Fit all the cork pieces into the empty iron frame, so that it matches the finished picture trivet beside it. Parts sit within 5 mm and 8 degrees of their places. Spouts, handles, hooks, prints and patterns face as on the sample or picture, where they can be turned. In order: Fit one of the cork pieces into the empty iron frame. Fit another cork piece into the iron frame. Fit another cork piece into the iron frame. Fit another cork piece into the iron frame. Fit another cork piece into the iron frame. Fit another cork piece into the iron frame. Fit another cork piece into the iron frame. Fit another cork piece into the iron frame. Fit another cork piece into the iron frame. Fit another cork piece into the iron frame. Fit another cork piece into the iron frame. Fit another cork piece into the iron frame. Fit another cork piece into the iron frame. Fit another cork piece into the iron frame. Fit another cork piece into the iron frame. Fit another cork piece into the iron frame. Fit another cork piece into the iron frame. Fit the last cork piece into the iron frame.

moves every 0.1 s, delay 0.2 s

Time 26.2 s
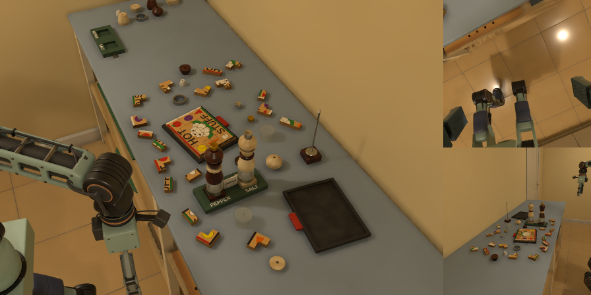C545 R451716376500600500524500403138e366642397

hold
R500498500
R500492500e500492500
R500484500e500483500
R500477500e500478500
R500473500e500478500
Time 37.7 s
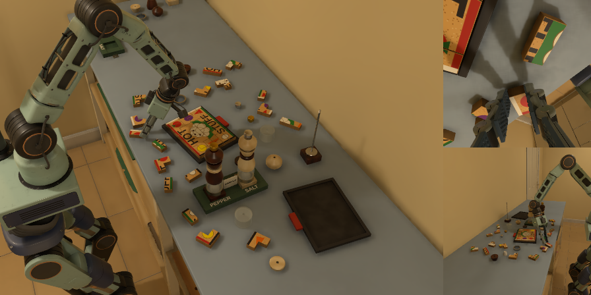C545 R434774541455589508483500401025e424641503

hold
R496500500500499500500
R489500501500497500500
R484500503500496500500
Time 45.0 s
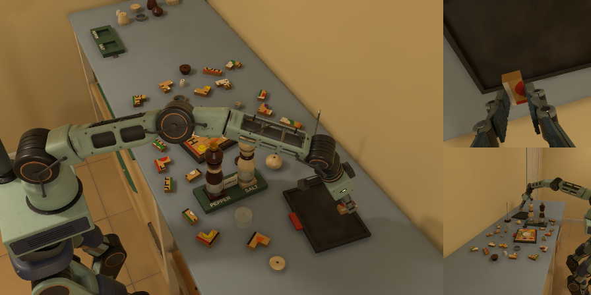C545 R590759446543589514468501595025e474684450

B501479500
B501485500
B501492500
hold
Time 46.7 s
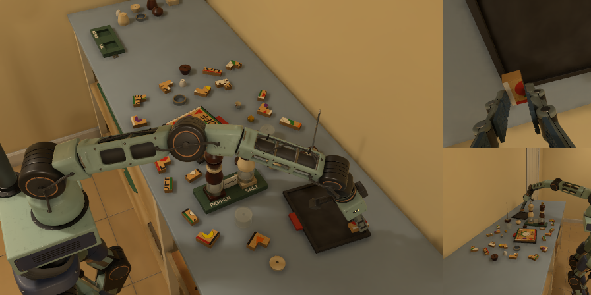C545 R595765438543589514468501595025e480686441

hold
R500501499
R501503500
R501504500
R501506500
R501506500
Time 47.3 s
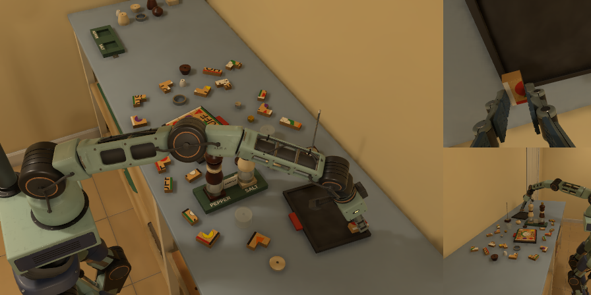C545 R596766438543589514468501595025e480687441

R501506500
R500505500
R498505500
R498505501
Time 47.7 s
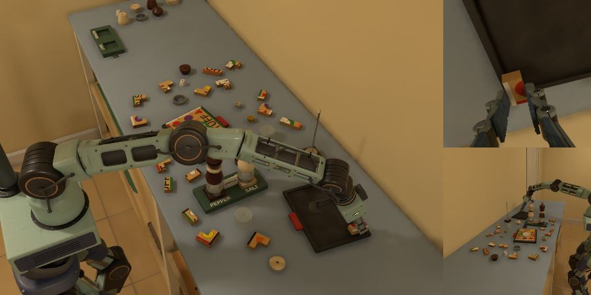C545 R596768438543589514468501595025e480689441

R499504501
R500505500
R501506499
R502504499
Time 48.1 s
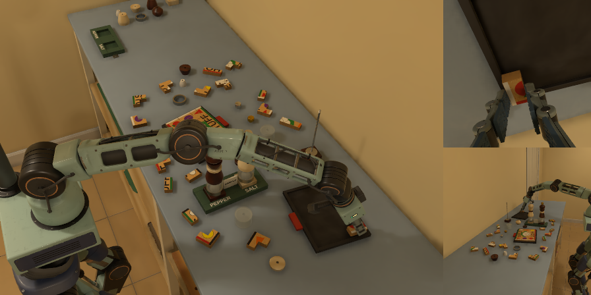C545 R595771438543589514468501595025e480689441

hold
hold
R500501499500500500510
R500501500500500500505
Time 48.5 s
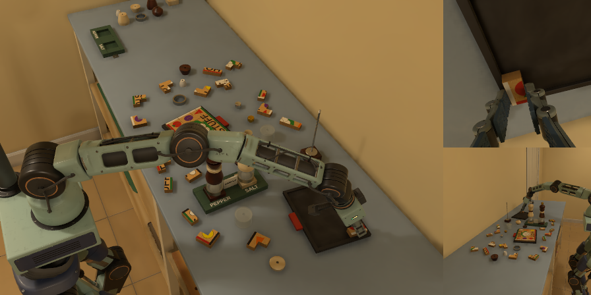C545 R596772438543589514468501595025e481691441

hold
hold
R500499500
R500494500
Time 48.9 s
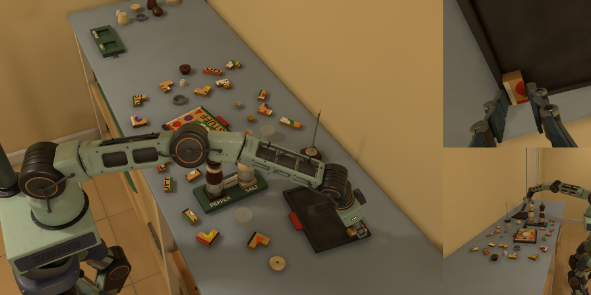C545 R596772438543589514468501595030e481691441

R500487500
R496477500499499501500
R490468499497498503537
R478467499494495505500
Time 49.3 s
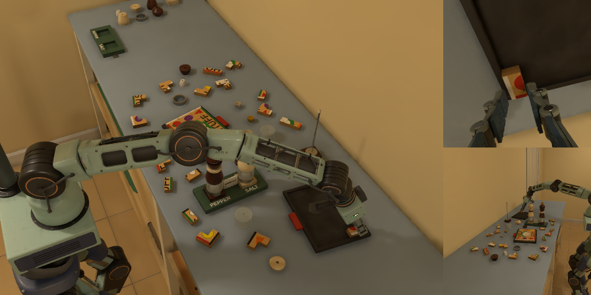C545 R595767438542590514467501594030e480687441

R466473499491493508500
R456482499490492509500
R450490499491492509500
R447496498492493509500
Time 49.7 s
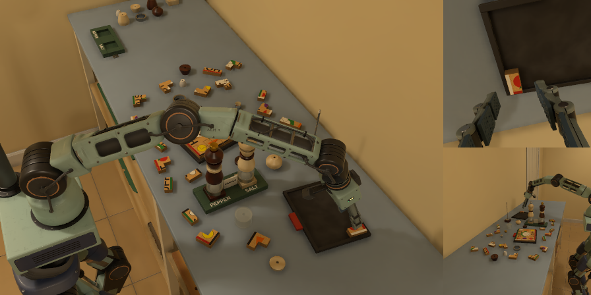C545 R582755437533594506458508591067e474671448

R446498497492493509500
R446500498492492509500
R446500499492492510500
R447501498492492510500
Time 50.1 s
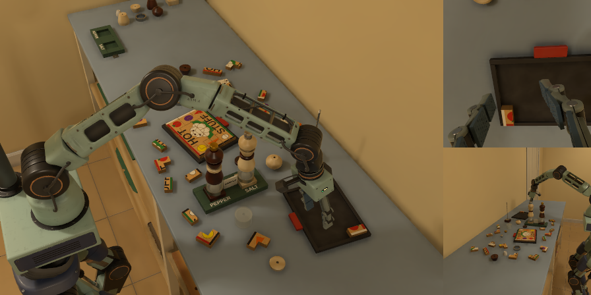C545 R559753436522598499447513584067e463656456

R447501498492492510500
R446501498493492511500
R446501498493492511500
R446501497493493511500
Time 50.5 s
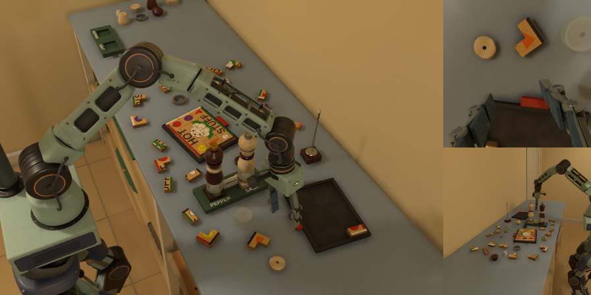C545 R536753436509599490436514576067e453646462

R447501498494493511500
R447502498494492511500
R447504498494492511500
R449508499495493511500
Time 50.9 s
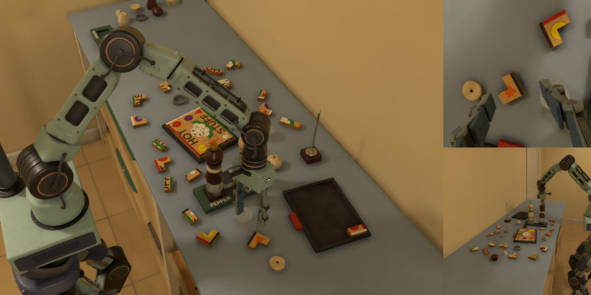C545 R513754435496598481426510567067e443639466

R452513498495493511500
R461515498496494510500
R473515499497495508500
R483514500498497505500
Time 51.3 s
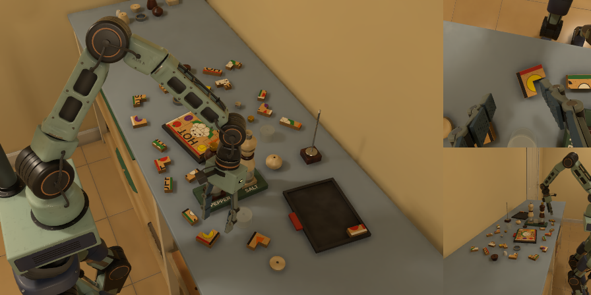C545 R493758434484595473419503558067e437637469

R490510500499498503500
R495505500499499502500
hold
hold
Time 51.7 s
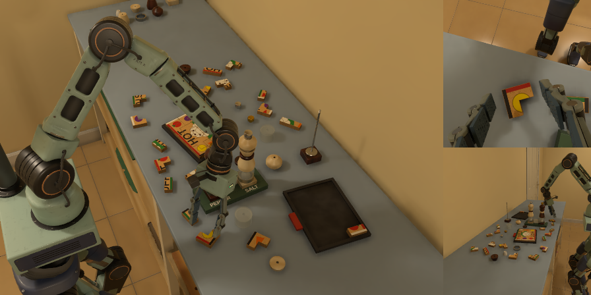C545 R488763434480594471417500555067e438638471

hold
R502507499
R503514498500499500500
R502520498
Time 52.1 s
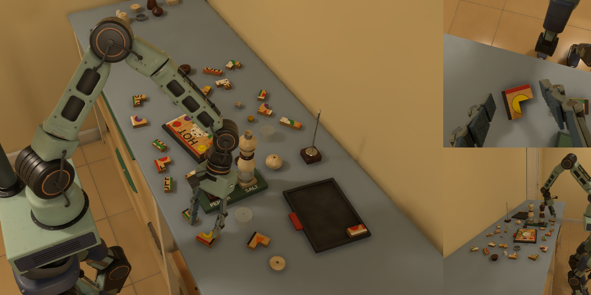C545 R488764434480593470417500555067e439639472

R502522499
R501518499
R501513500
R500506501
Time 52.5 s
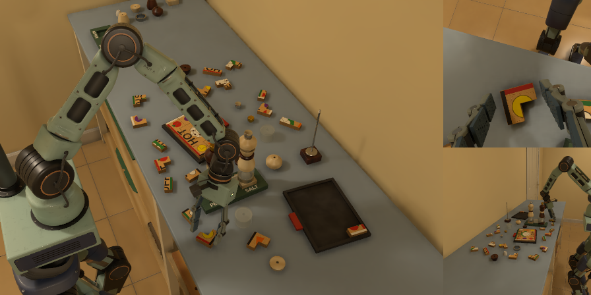C545 R489772433480593470416500555067e444644473

hold
hold
R500500500500500499479
hold
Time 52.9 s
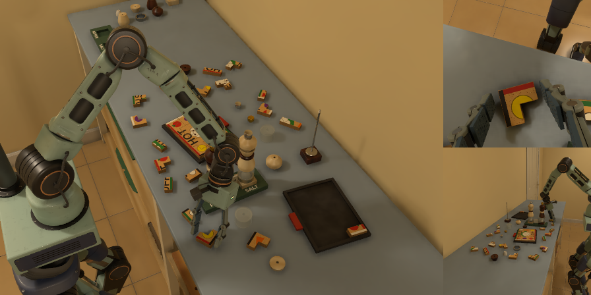C545 R489774433480593470416500555067e445645474

hold
hold
hold
hold
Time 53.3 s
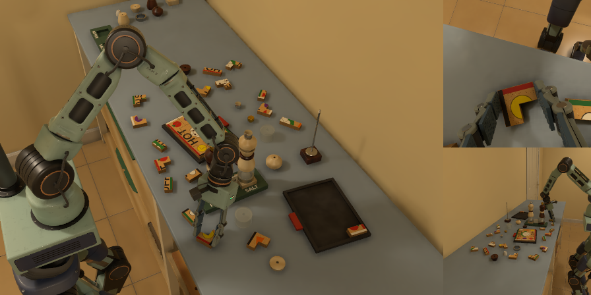C545 R489774433481594470416500555051e444645474

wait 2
R500492500
R500483500500498501500
R502473501502495501500
R505467502504491501500
R508470503505486501500
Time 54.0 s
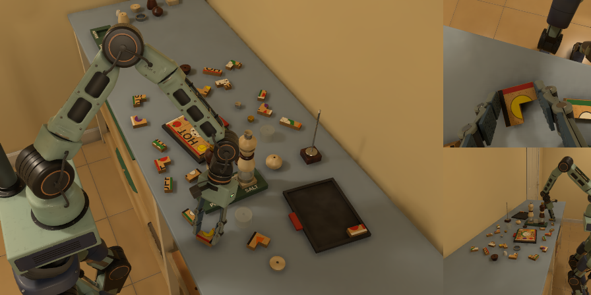C545 R489769433481594470415500553051e441641472

R510476504505483501500
R512482506505482501500
R514486507506482501500
R520488509506482501500
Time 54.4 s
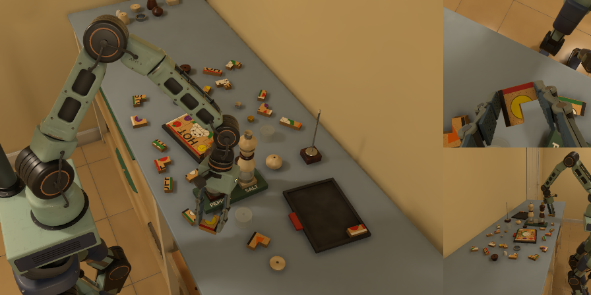C545 R493757435486595474406495533051e435634465

R525489511505482500500
R528491514505482500500
R528494514505482500500
R529497513504482499500
